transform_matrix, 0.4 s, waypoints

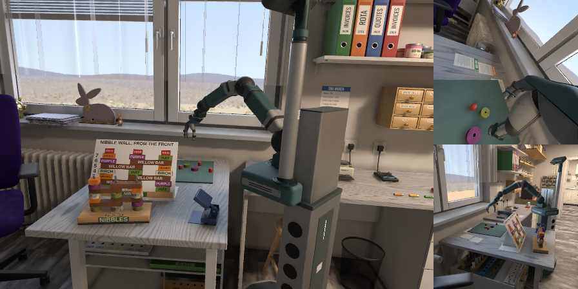R 768 -63 979, 0 0 -100, 99 -11 0, 66, tips 15 6 124, 24 87 125, 6 87 126. Base. Camera -547 1021 1341, 69 -69 -23, -70 -71 4
matrix: 0.113 0.994 0.002 0.768 0.994 -0.113 0.002 -0.063 0.003 0.002 -1.000 0.979; gripper: 0.066; thumb: 0.015 0.006 0.124; index: 0.024 0.087 0.125; middle: 0.006 0.087 0.126
base: 0.000 0.000 0.000

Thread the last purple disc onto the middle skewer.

matrix: 0.140 0.990 0.001 0.753 0.990 -0.140 0.003 -0.086 0.003 0.000 -1.000 0.887; gripper: 0.056; thumb: 0.015 0.011 0.124; index: 0.024 0.084 0.125; middle: 0.006 0.084 0.125
